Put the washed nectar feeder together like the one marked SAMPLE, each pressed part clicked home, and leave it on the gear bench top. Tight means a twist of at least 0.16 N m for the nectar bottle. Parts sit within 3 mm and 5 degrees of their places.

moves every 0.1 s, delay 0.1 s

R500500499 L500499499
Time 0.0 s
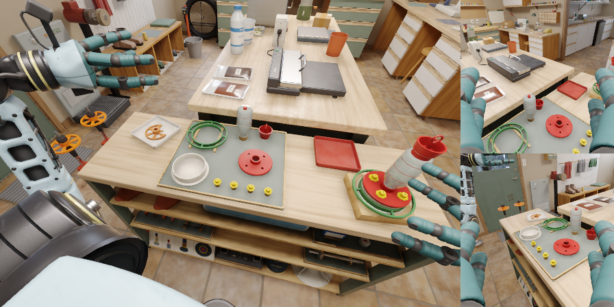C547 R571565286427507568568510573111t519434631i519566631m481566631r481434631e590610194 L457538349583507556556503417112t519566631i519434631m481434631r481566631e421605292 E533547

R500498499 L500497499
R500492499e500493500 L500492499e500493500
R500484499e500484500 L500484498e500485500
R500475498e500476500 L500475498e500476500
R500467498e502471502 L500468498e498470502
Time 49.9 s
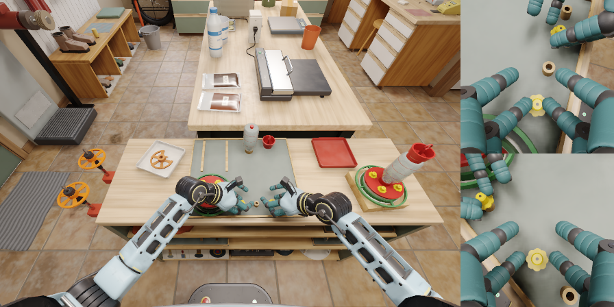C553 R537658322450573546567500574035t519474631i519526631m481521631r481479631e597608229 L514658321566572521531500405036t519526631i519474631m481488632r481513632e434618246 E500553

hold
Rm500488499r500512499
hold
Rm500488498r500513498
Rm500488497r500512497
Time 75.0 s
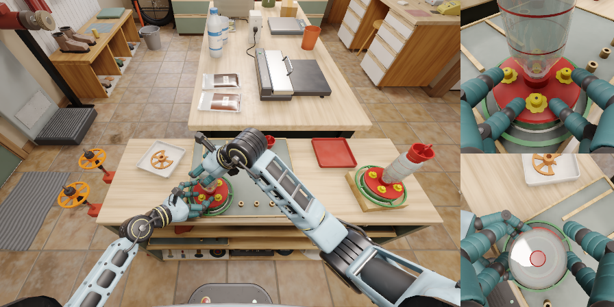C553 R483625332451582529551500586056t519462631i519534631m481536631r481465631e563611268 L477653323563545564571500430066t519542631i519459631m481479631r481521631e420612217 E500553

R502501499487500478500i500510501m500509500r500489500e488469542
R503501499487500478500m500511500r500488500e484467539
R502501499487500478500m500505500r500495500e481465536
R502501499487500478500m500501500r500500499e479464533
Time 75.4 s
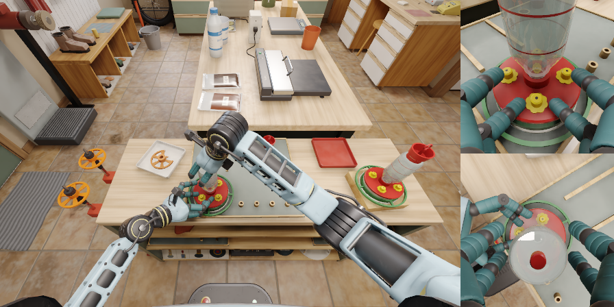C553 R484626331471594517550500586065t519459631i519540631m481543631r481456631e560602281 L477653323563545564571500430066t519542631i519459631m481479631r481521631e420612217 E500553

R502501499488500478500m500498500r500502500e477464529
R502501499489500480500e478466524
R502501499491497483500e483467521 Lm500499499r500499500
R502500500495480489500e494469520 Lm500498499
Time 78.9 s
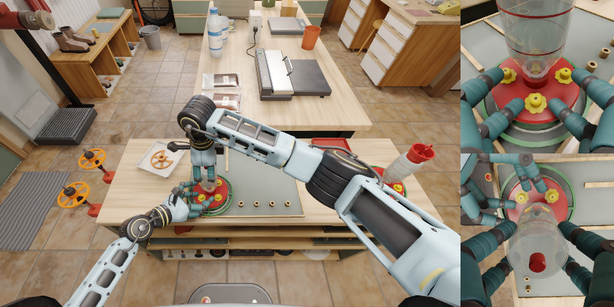C553 R485627330500600500522500597039t520473630i519528631m481528631r481473631e552582296 L478653323563545563571500430066t519542631i519459631m481478630r481520631e420612217 E500553

R500499500500577500500m500466486r500533486e497506496
R501499500500577500500e500502499
R501499500500577500500i501466486
R501499500500576500500i501466486m501466486r501533486e501499501
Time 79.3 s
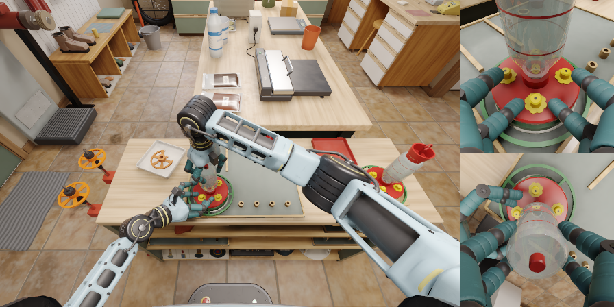C553 R485627330500600500581500558039t520473630i519528631m481528631r481473631e551584295 L478653323563545563571500430066t519542631i519459631m481478630r481520631e420612217 E500553

R501499500500576500500i501466486m501466486r501533486
R501499500500576500500t498521493i501466486m501466486r501533486e501498501
R501499500500577500500i501466486m501466486r501533486
R501499500500577500500e500498501
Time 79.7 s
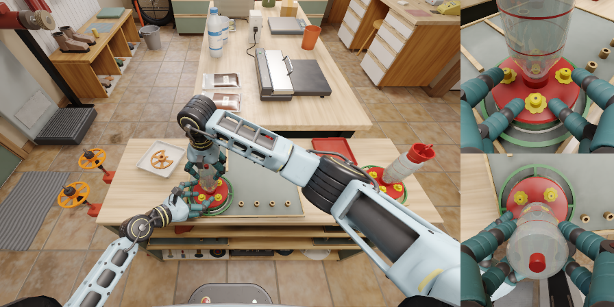C553 R485627330500600500598500481039t519473630i519528631m481528631r481473631e552584295 L478653323563545563571500429066t519542631i519459631m481478630r481520631e420612217 E500553

R501499499500577500500t499522492i501466485m501465485r501533485
R501499499500577500500t499523492i501465484m501464484r501534484e501497502
R501499499500577500500i501464484m501464484r501535484
R501499500500577500500e500497502
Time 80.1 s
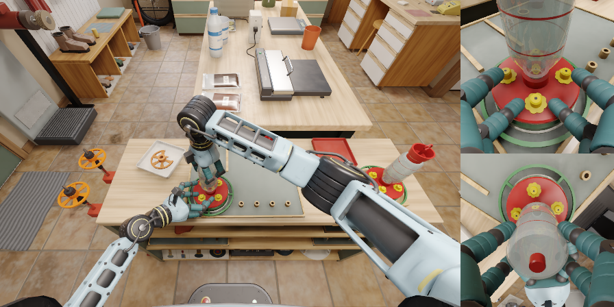C553 R485627330500600500553500415039t519472630i519528631m481528631r481473631e551584295 L478653323563545563571500429066t519542631i519459631m481478630r481520631e420612217 E500553

R501499500500577500500t499524492i501464484m501463484r501536484
R501499500500577500500e500498501
R501499499500577500500
R501499499500576500500i501464484m501464484r501535484e501499501
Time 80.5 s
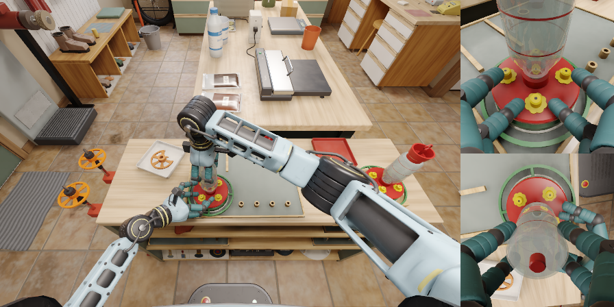C553 R485627330500600500473500404039t519472630i519528631m481528631r481473631e551584295 L478653323563545563571500429066t519542631i519459631m481478630r481520631e420612217 E500553

R501499499500576500500
R501499499500576500500
R501499499500577500500
R501499499500576500500t499523492i501464484m501464484r501535484
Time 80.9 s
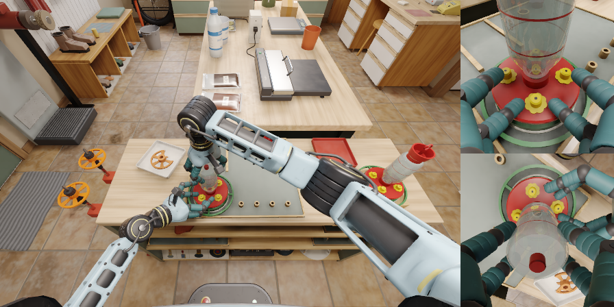C553 R485627330500600500411500454039t519472630i519528631m481528631r481473631e551585294 L478653323563545563571500429066t519542631i519459631m481478630r481520631e420612217 E500553

R501499499500572500500i501464484m501464484r501535484
R499498500500566501500i501464484m501464484r501535484e481521481
R500499500500554500500i501464484m501464484r501535484e470528470
R501499499500536500500i501464484m501464484r501535484
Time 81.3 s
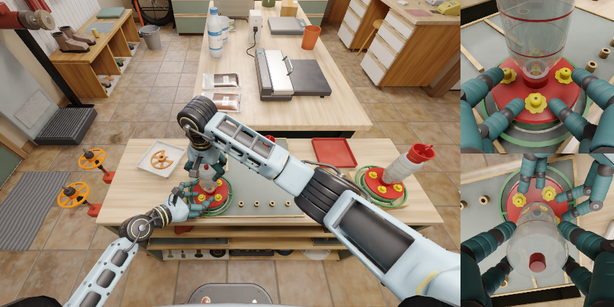C553 R485627330499600500406499534039t519472630i519528631m481528631r481473631e546591289 L478653323563545563571500430066t519542631i519459631m481478630r481520631e420612217 E500553

Ri501464484m501464484r501535484
Ri501464484m501464484r501535484
Ri501464484m501464484r501535484
Ri501464484m501464484r501535484
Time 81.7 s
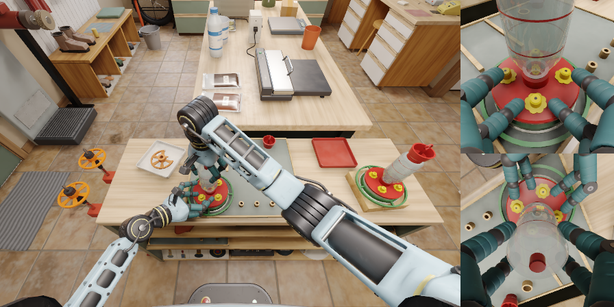C553 R485627330500600500413500549039t519472630i519528631m481528631r481473631e542595285 L478653323563545563571499430066t519542631i519459631m481478630r481520631e420612217 E500553

Ri501464484m501464484r501535484
Rt499513497i501479494m501479494r501521494
Rt500501500i500498500m500498500r500502500
Rt500498500i500502500m500502500r500498500
Rt500496500i500503500m500503500r500496500
Rt500491500i500508500m500508500r500490500
Rt499491501i500509500m500508500r500489500 Lm500501501r500501500
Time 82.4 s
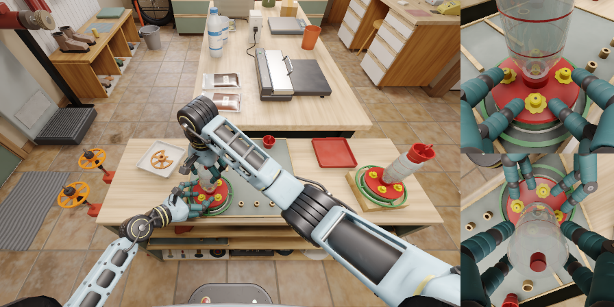C553 R485627330500600500413500549045t519470630i519531631m481531631r481471631e542595285 L478653323563545563571500430066t519542631i519459631m481478630r481520631e420612217 E500553

Rt499495501r500493500 Lm500502502r500502501
Ri500503500m500503500 Lr500503501
R500500500500490500500 Lm500502502r500503501
R500500500500468500500i500499500m500499500e516486516
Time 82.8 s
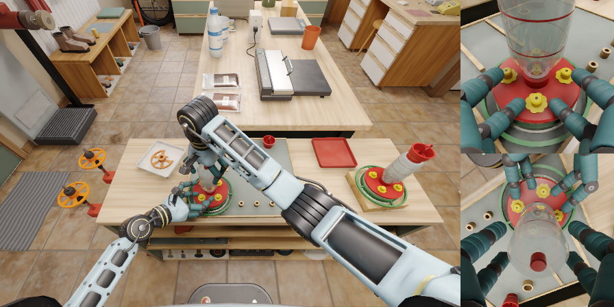C553 R485627331500600500413500549061t518462631i519539631m481538631r481462631e542595285 L477653323563545564571500430066t519542631i519459631m481479631r481521631e420612217 E500553

R500500500500448500500e527473528 Lm500500501r500502500
R502500500499434500500
R503500500499428500500 L502506499
R503500499498425500500
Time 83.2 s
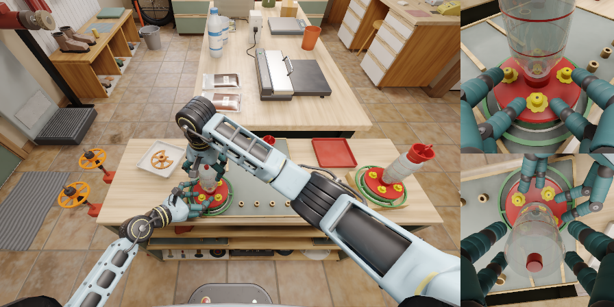C553 R485627331500600501400500508060t518462631i519538631m481538631r481462631e548589291 L477653323562545564571500430066t519542631i519459631m481480632r481522631e421612217 E500553

R502499499499424500500
R502499500499424500500
R501499500500425500500
R501500500499425500500
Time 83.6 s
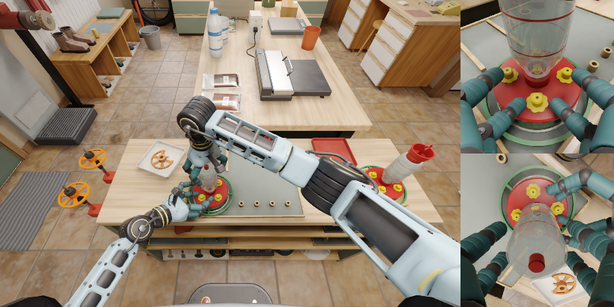C553 R485627330500600500425500434060t518462631i519538631m481538631r481462631e552584295 L477653323562545564571501430066t519542631i519459631m481480632r481522631e420612217 E500553

R501500500500424500500
R501500500500424500500
R501499500500424500500
R501499500499425500500
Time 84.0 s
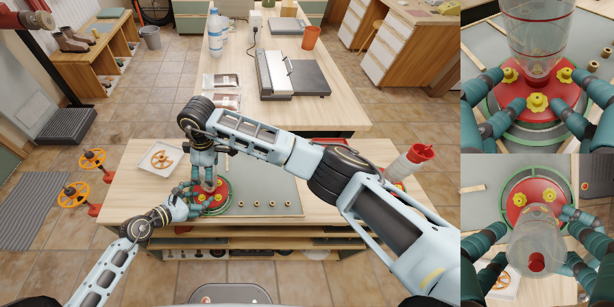C553 R485627331501600500497500400060t518462631i519538631m481538631r481462631e553579298 L477653323562545564571501430066t519542631i519459631m481480632r481522631e420612217 E500553

R501499500499425500500
R501500500500424500500
R501500500500424500500
R501499500500424500500e503492503
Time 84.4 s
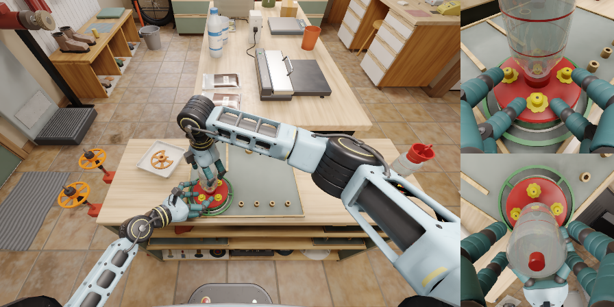C553 R485627330501600500570499429060t518462631i519538631m481538631r481462631e555575300 L477653323562545564571501430066t519542631i519459631m481480632r481522631e420612217 E500553

R501500500500424500500
R501499500500424500500
R501500500500424500500
R501500500499425500500
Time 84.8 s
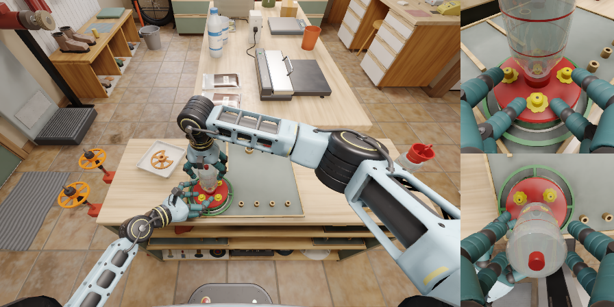C553 R485627330501600501600499502060t518462631i519538631m481538631r481462631e555572301 L477653323562545564571501430066t519542631i519459631m481480632r481522631e420612217 E500553

R501500500499425500500
R501499500499425500500
R501499500500424501500
R501499500500424501500
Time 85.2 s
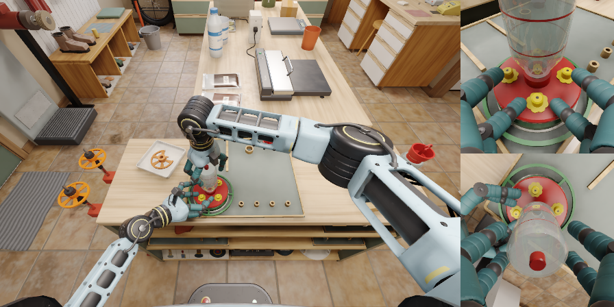C553 R485627330501600500567499574060t518462631i519538631m481538631r481462631e556569302 L477653323562545564571501430066t519542631i519459631m481480632r481522631e420612217 E500553

R500500500500424500500e501496501
R500500500500424500500
R500500500500424500500
R501500500499424500500
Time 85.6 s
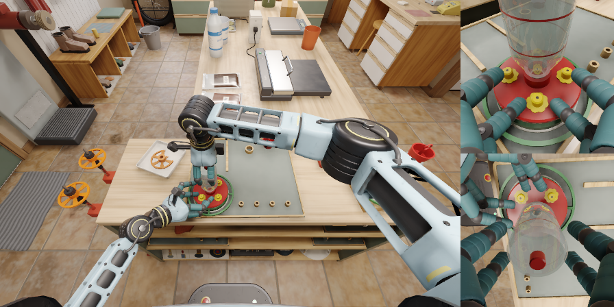C553 R485627331500600501493499600060t518462631i519538631m481538631r481462631e556567302 L477653323562545564571501430066t519542631i519459631m481480632r481522631e420612217 E500553

R501499500500435500500
R501499500500456500500
hold
hold
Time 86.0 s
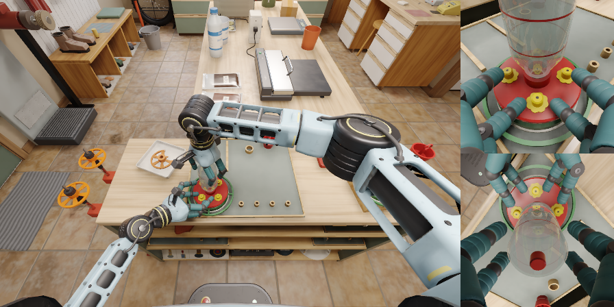C553 R485627331499600500429499570060t518462631i519538631m481538631r481462631e556565303 L477653323562545564571501430066t519542631i519459631m481480632r481522631e420612217 E500553

hold
hold
hold
Rt500511500i500490500m500489500r500511500
Rt500512500i500488500m500488500r500512500
